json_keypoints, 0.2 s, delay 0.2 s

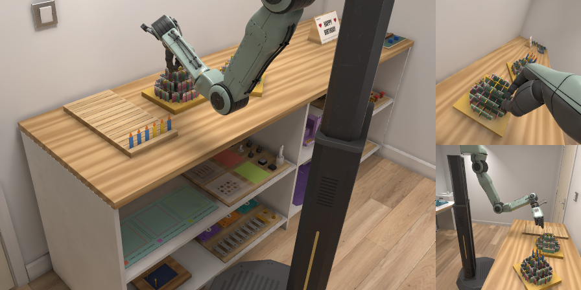R 569 -355 175, 25 -11 -96, -30 -95 4, 0, tips 20 43 148, 22 70 150, 8 52 89, -13 49 80. Base. Camera -168 1098 914, 29 -78 -56, -93 -37 4
{"arm": {"points": [538.6, -341.4, 289.8, 572.0, -345.6, 174.2, 566.1, -364.7, 174.9], "thumb": [19.5, 42.9, 148.3], "index": [21.5, 69.6, 150.0], "middle": [8.4, 52.5, 88.9], "ring": [-13.4, 48.6, 79.6]}, "base": [0.0, 0.0, 0.000]}

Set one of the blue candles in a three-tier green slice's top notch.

{"arm": {"points": [509.2, -313.1, 281.6, 548.3, -303.3, 168.1, 548.0, -323.6, 168.0], "thumb": [19.4, 42.7, 148.3], "index": [21.6, 69.2, 149.9], "middle": [7.4, 52.5, 89.9], "ring": [-13.4, 48.6, 79.7]}}
